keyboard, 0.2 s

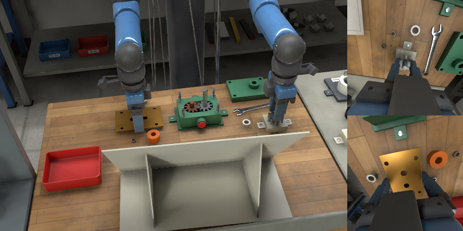R -142 817 837, 0 100 0, 12 0 -99, 88. L 269 786 809, 0 100 1, -13 0 99, 30. Base. Camera 839, -3 70 72, 100 4 0

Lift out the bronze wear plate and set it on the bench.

R> f7 x10 L> r1 s1 x30
